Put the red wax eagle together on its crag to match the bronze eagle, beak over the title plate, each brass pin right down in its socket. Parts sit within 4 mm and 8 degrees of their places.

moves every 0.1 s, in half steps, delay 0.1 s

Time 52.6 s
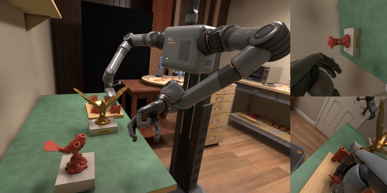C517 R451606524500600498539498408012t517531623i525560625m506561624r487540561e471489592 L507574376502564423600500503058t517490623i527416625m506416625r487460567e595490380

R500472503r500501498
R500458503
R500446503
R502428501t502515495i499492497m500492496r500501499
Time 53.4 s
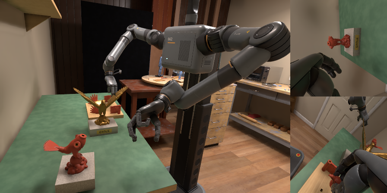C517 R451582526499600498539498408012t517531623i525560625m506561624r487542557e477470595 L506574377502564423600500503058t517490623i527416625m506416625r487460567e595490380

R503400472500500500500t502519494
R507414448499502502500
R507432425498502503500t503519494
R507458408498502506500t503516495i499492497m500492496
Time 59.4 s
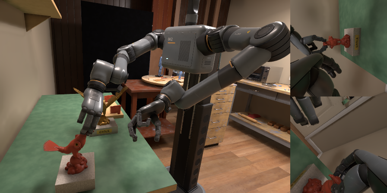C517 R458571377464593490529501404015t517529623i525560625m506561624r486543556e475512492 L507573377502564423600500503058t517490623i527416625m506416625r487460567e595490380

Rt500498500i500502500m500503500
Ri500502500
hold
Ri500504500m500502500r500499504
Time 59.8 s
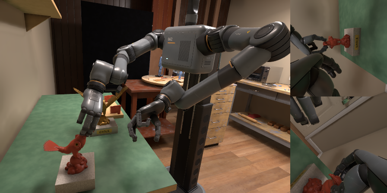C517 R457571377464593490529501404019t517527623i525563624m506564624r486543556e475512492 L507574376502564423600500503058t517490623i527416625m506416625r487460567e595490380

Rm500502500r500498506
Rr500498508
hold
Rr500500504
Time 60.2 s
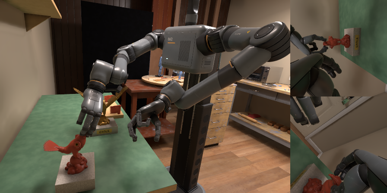C517 R457571377464593490529501404022t517527623i525566624m506566624r487540563e475512492 L507574377502564423600500503058t517490623i527416625m506416625r487460567e595490380

R500498500t500497500i500503500m500503500 Lt500497500i500502500m500502500
R504488501t500494500i501506500m500507500 L497494500t500492500i499507500m500508500
R509476504r500500501 L493486502t500498500i500504500m500505500
R515462506 L486476505t501494500i500502500r500500499
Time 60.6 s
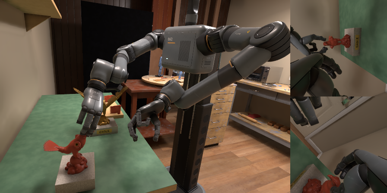C517 R458569377464593490529501404031t517523623i526570624m506571624r487541566e475512492 L506573376502564423600500503049t517486623i527420625m506421625r487460567e595490380

R517450511e477482517 L482466507t500499500i500502500m500502500r500501500
R508446519497502500500e469484527 L477456507t500496500i499505500m500505500r500500501
R495448526493506500500e467494537 L474450508t500497500i499505500m500505500r500500501
R481448538488510499500e462502554 L471448508t500496500i500505500
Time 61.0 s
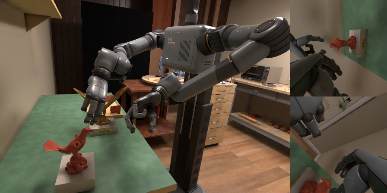C517 R460559380464593489528499404035t517521623i526572624m506573624r487540567e469509496 L502565378502564423600500503042t517483623i526424625m506425625r487460567e594487380

R469444547486512499500e460504563 L471448508t500496499i500503499m500502499r500500499
R468448546486512499500e467504560 L476456509t501488498i499506499m500506498r500500497
R473454539487512500500e475502549 L482464507t500501500i500501500m500501500r500500499
R479466527490508500500 L488474503t500496500i500503500m500503500
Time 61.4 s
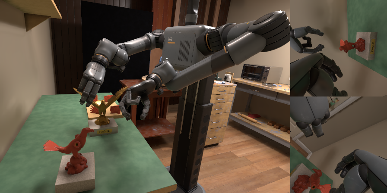C517 R454546389463591482519488403035t517521623i526572624m506573624r487540567e461509509 L496554380502564423600500503028t517475622i526430624m506430623r487460565e592483380

R487480518494504498500 L492484501t499505501i500497500m500497501r500500502
R494488508 L496492499r500500501
R498496503500502500500
R500500500 L500498500
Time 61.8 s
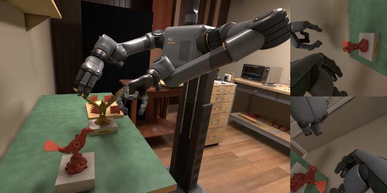C517 R451542392463591479516484403035t517521623i526572624m506573624r487540567e459510515 L495551380502564423600500503034t517478623i526428624m506428624r487460567e591481380

hold
hold
hold
B500500498
B500500493
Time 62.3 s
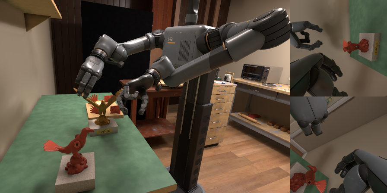C517 R451542392463591479516484402035t517521623i526572624m506573624r487540567e459510515 L495551380502564423600500503035t516479623i526427624m506427624r487460567e591481380

B500500484
B500500474
R498500503 L498500503 B500500465
R496500505 L496500505 B500500457
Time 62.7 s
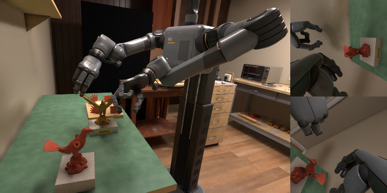C517 R445542399462590482510485402035t517521623i526572624m506573624r487540567e459510519 L488551384498564423600500498035t516479623i526427624m506427624r487460567e585481379

B500500450
B500500444
L499500502 B500500439
R500500503 B500500433
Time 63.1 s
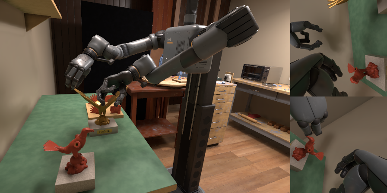C517 R429542421459591488495484401035t517521623i526572624m506573624r487540567e462510536 L469551400486564425598500482035t516479623i526427624m506427624r487460567e566482378

B500500428
B500500423
L500498503500502500500 B500500421
L500498503 B500500419
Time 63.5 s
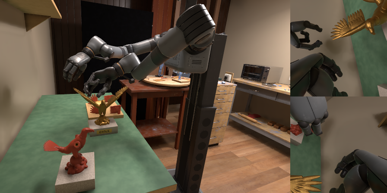C517 R413542455458591497473484405035t517521623i526572624m506573624r487540567e470510560 L447551426469564430592500460035t516479623i526427624m506427624r487460567e538482383

R502498501 B500500419
B500500419
B500500420
B500500422
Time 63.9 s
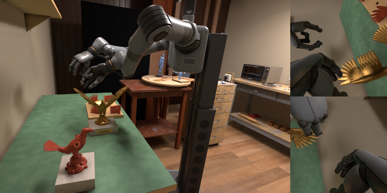C517 R405542496458591508451484414035t517521623i526572624m506573624r487540567e486510584 L430551459453564440579500439035t516479623i526427624m506427624r487460567e508481396

B500500425
B500500429
B500500435
B500500441
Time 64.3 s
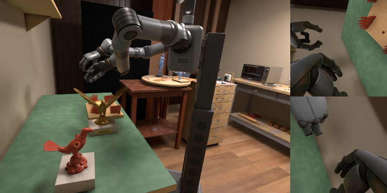C517 R406542534461591517433484428035t517521623i526572624m506573624r487540567e505510602 L422551493440564452563500422035t516479623i526427624m506427624r487460567e483482414

B500500448
R500500497 L500500497 B500500455
B500500463
B500500471
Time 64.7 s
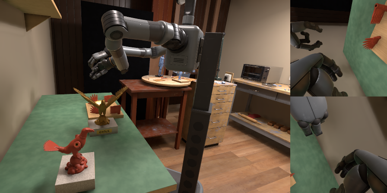C517 R412542560464591523422484439035t517521623i526572624m506573624r487540567e521510611 L422551516434564461550500414035t516479623i526427624m506427624r487460567e469481430

R500498497 L501500496 B500500479
B500500488
R499500494 L501500496500498500500
hold
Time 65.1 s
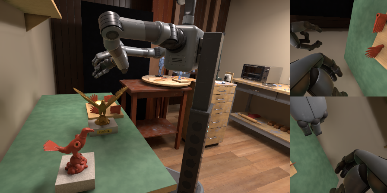C517 R415542568465591524419484443035t517521623i526572624m506573624r487540567e528510615 L422551524432564465546500411035t516479623i526427624m506427624r487460567e464481437

hold
hold
hold
R504496505 L504508511501500498500
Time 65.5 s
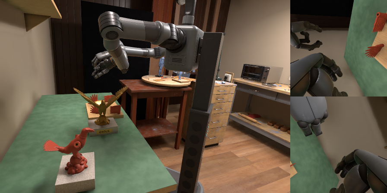C517 R414542567465591525419484443035t517521623i526572624m506573624r487540567e528510614 L422551523432564465546500411035t516479623i526427624m506427624r487460567e464482437

R506490509499502502500 L507520523502502494500
R508484513498504503500 L513536540504502491500
R509480517496506505500 L517548553507502488500
R512476524497506508500 L520560566509504484500
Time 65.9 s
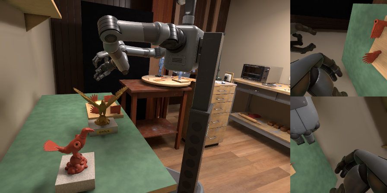C517 R416540569464590524418482445035t517521623i526572624m506573624r487540567e529510616 L424557530435568467546500411035t516479623i526427624m506427624r487460567e462485441

R515470526497506508500 L522566574509506482500e482542559
R517466531496508509500 L524568578509506482500e484538564
R519464532494510508500 L525568577511506483500
R517466531494508508500 L523568575511504483500
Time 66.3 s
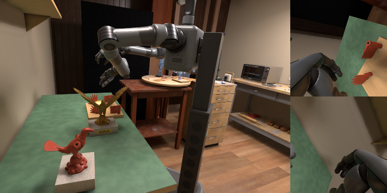C517 R419533576460588524417475451035t517521623i526572624m506573624r487540567e535510620 L429572546444579474542500409035t516479623i526427624m506427624r487460567e458494454

R515470526497506508500 L523566573511504483500
R511474521498506506500 L520560566509506484500
R509480517496506505500 L516550555508506486500e506532545
R507486510498504503500 L513536540506504489500
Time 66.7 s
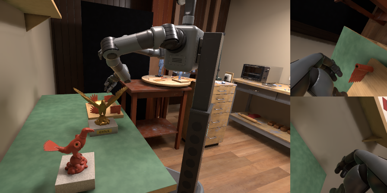C517 R422526581456587523416469456035t517521623i526572624m506573624r487540567e539510624 L435587562454586480539500408035t516479623i526427624m506427624r487460567e458505466

R504490508 L509522524505502494500
R502494504 L504512511
hold
hold
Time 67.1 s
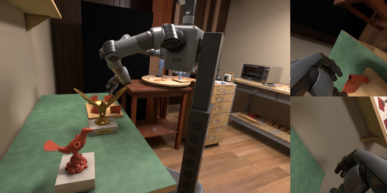C517 R423525583456587523415468457035t517521623i526572624m506573624r487540567e541510625 L436591567457589483538501408035t516479623i526427624m506427624r487460567e459508471

hold
L498510499t500497500i500502500m500503500
L500524497t500495500i500504500m500505500
L500536497501500498500m500505500
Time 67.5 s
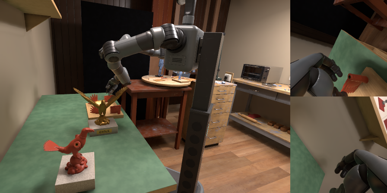C517 R423525583456587523415468457035t517521623i526572624m506573624r487540567e541510625 L436593567457589483539501408033t516478623i526428624m506429625r487460567e459509471

L500544497t500496500i500504500m500505500
L500538497t500497500i500504500m500505500
L500526500t500497500m500505500
L500512500t500497500i500504500m500505500
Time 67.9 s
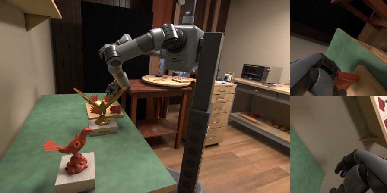C517 R422525583456587523415468457035t517521623i526572624m506573624r487540567e541510625 L436601566458589483539501408022t517473623i525433624m506436625r487460567e461514472

Lt500497500i500504500m500505500
Lt500496500i500504500m500505500
Lt500496500i500504500m500505500
Lt500496500i500504500m500505500
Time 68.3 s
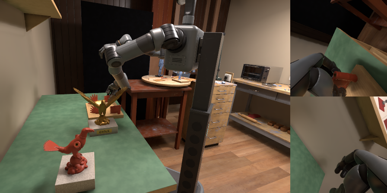C517 R423525583456587523415468457035t517521623i526572624m506573624r487540567e541510625 L436602566458589484539501408013t517469623i525438624m506442625r487460567e462515472

L500500500t500496500i500504500m500505500
Lt500496500i500504500m500503500
Lt500496500i500504500m500500499
Lt500501500i500504500
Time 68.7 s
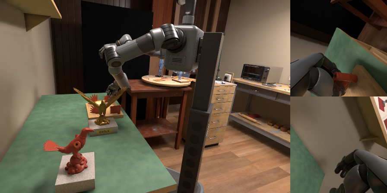C517 R423525583456587523415468457035t517521623i526572624m506573624r487540567e541510625 L436602566458589484538501408005t517465624i524442625m506445625r487460567e462515473

Lt501493498i500503499m500505498r500500499
Lt502486495i500506497m500510496r500500497
Lt503479492i499509496m500512495
Lr500500497
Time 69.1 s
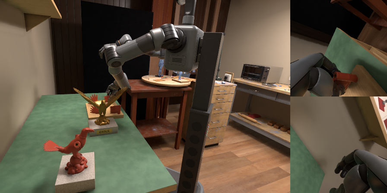C517 R423525583456587523415468457035t517521623i526572624m506573624r487540567e541510625 L436602566458589484538501408002t517464623i524443624m506446624r487460565e462515473

Lr500500497
L500498500r500500497
L500488500t502481493r500500497e494486501
L498474499
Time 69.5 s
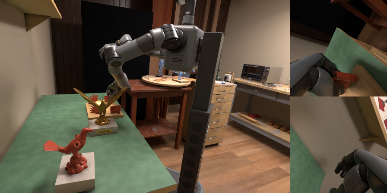C517 R423525583456587523415468457035t517521623i526572624m506573624r487540567e541510625 L436602566458589484538501408002t517463623i524443624m506447625r487460561e462515473

L497460498r500499497
L498452496498502499500
L494438491493506500500
L489422484486512502500i499510496m500510495r500499499e479430484
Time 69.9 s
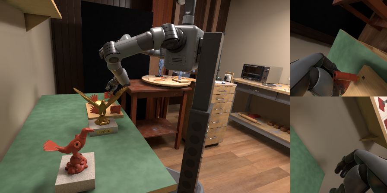C517 R423525583456587523415468457035t517521623i526572624m506573624r487540567e541510625 L435593565458589483537500407002t517463623i524443624m506447625r487459558e460510471

L489410479479518501500e479412484
L488406473474520501500e485406481
L486404472474522501500e492406481
L488402473474522501500e498406483
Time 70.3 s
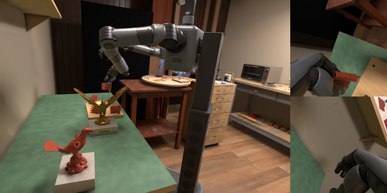C517 R422525583456587523415468457035t517521623i526572624m506573624r487540567e541510625 L432573560453585476524486404002t517463623i524443624m506447625r487458557e456493467

L488402473474520501500e503410490
L489408472474520501500
L488416476477518500500
L490430480480514500500
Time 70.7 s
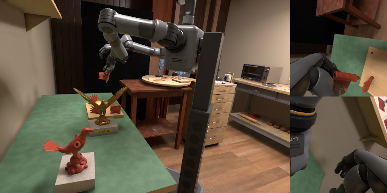C517 R423525583456587523415468457035t517521623i526572624m506573624r487540567e541510625 L429552554448579469509469405002t517463623i524443624m506447625r487458557e456474463

L492450484486510499500
L496468492491508498500
L498484496
L498494499
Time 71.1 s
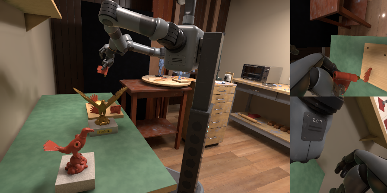C517 R423525583456587523415468457035t517521623i526572624m506573624r487540567e541510625 L428542551445577466502461408002t517463623i524443624m506447625r487458557e458466461

hold
hold
hold
B500500506
B500500517
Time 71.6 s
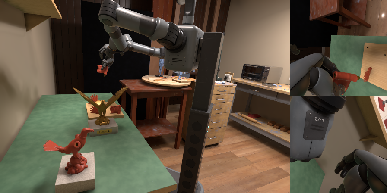C517 R422525583456587523415468457035t517521623i526572624m506573624r487540567e541510625 L428542551445577466502460408002t517463623i524443624m506447625r487458557e458465461

B500500532
R499500494 L499500494 B500500544
B500500554
R499500492 L499500494 B500500561
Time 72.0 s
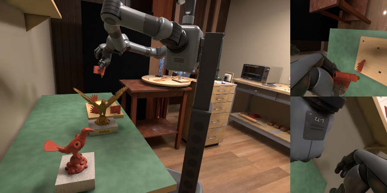C517 R416525567454587518420468449035t517521623i526572624m506573624r487540567e532510622 L424542536449576460511460409002t517463623i524443624m506447625r487458557e462465451

B500500567
L501498498 B500500573
B500500576
B500500576
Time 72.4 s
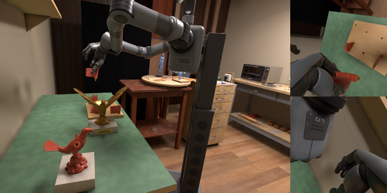C517 R407525532451587508433468433035t517521623i526572624m506573624r487540567e509510611 L422542504459577451530460413002t517463623i524443624m506447625r487458557e476465430

L501500498 B500500574
B500500571
B500500566
B500500558
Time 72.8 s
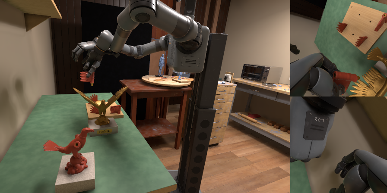C517 R406525494450587497449468420035t517521623i526572624m506573624r487540567e488510594 L427542470471577443549461422002t517463623i524443624m506447625r487458557e497465410

B500500548
L500498503 B500500537
R499500504 L499498504 B500500526
B500500513
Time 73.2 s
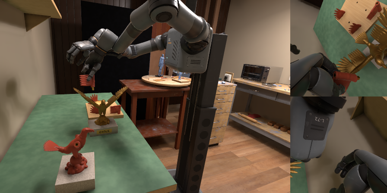C517 R410525471451587490461468414035t517521623i526572624m506573624r487540567e476510580 L434542450479577439559461430002t517463623i524443624m506447625r487458557e513465400

R498500506 L498500506
hold
hold
hold
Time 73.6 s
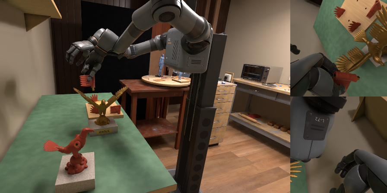C517 R410525470451587489462468413035t517521623i526572624m506573624r487540567e474510578 L435542449480577439560460430002t517463623i524443624m506447625r487458557e515465399

hold
hold
R509504502503498502500 L502504491498502499500m500509496r500499499
R519508505505494506500 L501510478495506496500
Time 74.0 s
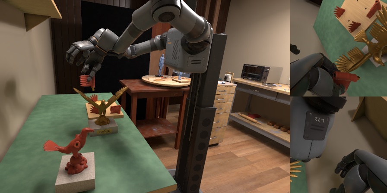C517 R410525470451587490462468413035t517521623i526572624m506573624r487540567e474510578 L435542449480577439560460430002t517463623i524443624m506447625r487458557e515465399

R532514507508488509500 L503518462492510494500
R543520510513486512500 L506524446490514490500
R553526510515482516500 L505532431487518488500
R562530512518480519500 L506538419484520485500
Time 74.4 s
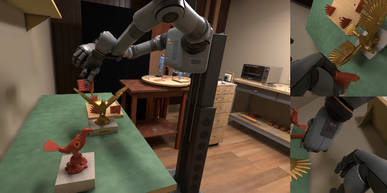C517 R418528472445583491473473408035t517521623i526572624m506573624r487540567e476511582 L435547439478574436551452428002t517463623i524443624m506447625r486457556e518466397

R563532513518478519500 L507538415484520485500e513504490
R563534513518478519500 L507538418484520485500e512502491
R565544514519478517500 L507538418484522485500e509506492
R563554513519478517500 L507540415484522485500e509508492
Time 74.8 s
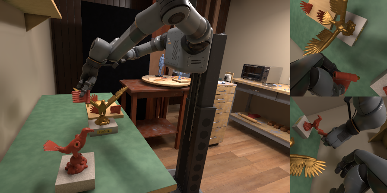C517 R432535475434575492493483402035t517521623i526572624m506573624r487540567e480513589 L436555420476568430533438429002t517463623i524443624m506447625r486457556e521467394

R559570512517480518500 L507540415484520485500e504510495
R552580512516482515500 L506538419482520487500
R538574509513486512500 L508532430486516489500
R525564507508490509500 L507526445490512490500
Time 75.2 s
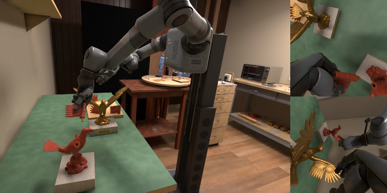C517 R444551477426567491508496400035t517521623i526572624m506573624r487540567e485518594 L437564402471561426515427433002t517463623i524443624m506447625r486457556e522470392

R518548503505494504500 L506522462495508494500
R513530502503496502500 L504514478
R506516502 L503508490497500500500
hold
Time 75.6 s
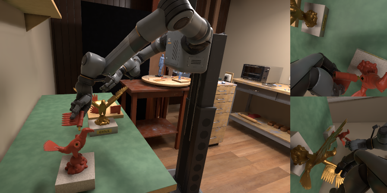C517 R447560478424564490513500401035t517521623i526572624m506573624r487540567e489523595 L438568394470560426509424435002t517463623i524443624m506447625r486457556e523472391

L502500501500500500500
hold
hold
L500502497
L499506494500502503500
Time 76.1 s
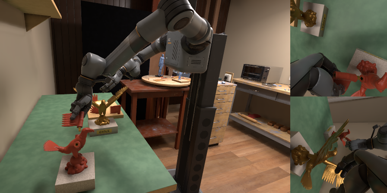C517 R447560478424564490513500401035t517521623i526572624m506573624r487540567e489523595 L439568394470559425509424436002t517463623i524443624m506447625r486457556e523472391

L498508493
L500508493502502501500
L500508493502502501500
L502506491
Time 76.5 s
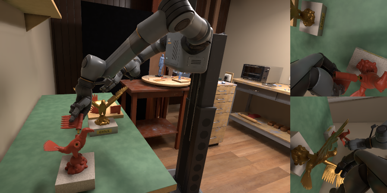C517 R447560478424564490513500401035t517521623i526572624m506573624r487540567e489523595 L438570392468560426509425435002t517463623i524443624m506447625r486457556e523473391

L503506492
L503506492
L502506494
L502506494
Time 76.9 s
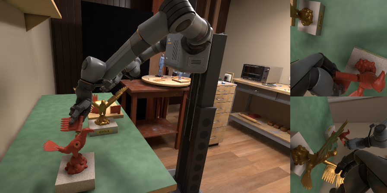C517 R447560478424564490513500401035t517521623i526572624m506573624r487540567e489523595 L439572391468560426509425435002t517463623i524443624m506447625r486457556e524474390

L502506494
L503506492
L502506494
L504504495
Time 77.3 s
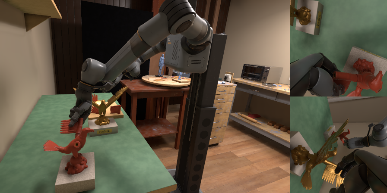C517 R447560478424564490513500401035t517521623i526572624m506573624r487540567e489523595 L439573389468560426509425435002t517463623i524443624m506447625r486457556e524474390

L501502498
hold
hold
Lt501485495i499508497m500507497
Lt500494498i500503499m500503499
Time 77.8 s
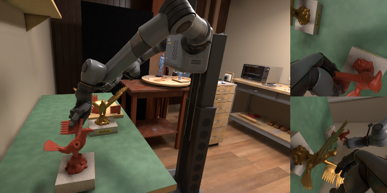C517 R447560478424564490513500401035t517521623i526572624m506573624r487540567e489523595 L439573389468560426509425435002t517463623i524443624m506447625r486457556e524475390

Lt500501500i500499500m500499500
Lt500501500i500499500
Lt500501500i500498500m500498500
Lt500502500i500498500m500498500
Lt500503500i500497500m500497500
